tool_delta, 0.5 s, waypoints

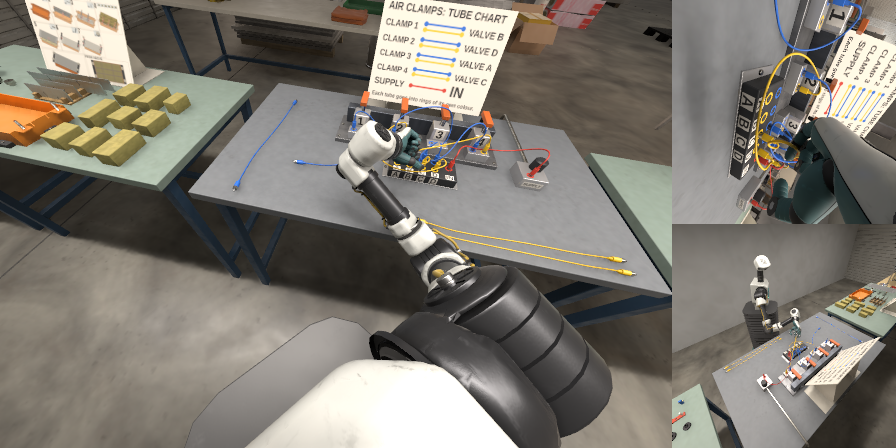R 257 396 501, 91 42 -4, -3 17 98, 13, tips 17 27 107, 17 67 108, 6 43 74, -10 40 66, -21 39 59. Base. Camera 504, 5 82 58, 100 -6 0

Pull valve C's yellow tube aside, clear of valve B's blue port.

R541455415489539540499t500500500i500498500m500500500r500500500l500500500 B500500500
